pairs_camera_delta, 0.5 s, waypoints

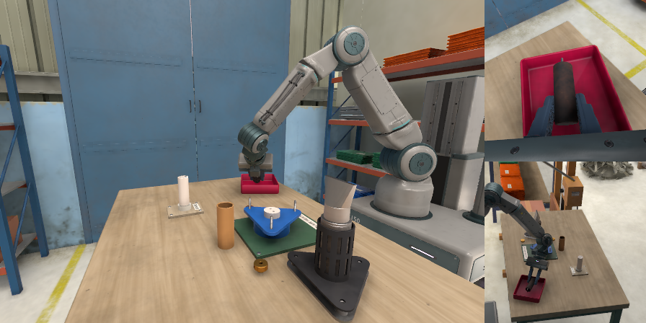R 55 56 830, 10 55 83, 99 2 -14, 27. Camera 270, 0 -98 -20

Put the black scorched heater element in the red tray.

position x=+0 y=+28 z=+6 rotation rx=+0.3 ry=+0.0 rz=+0.3 grip=-27
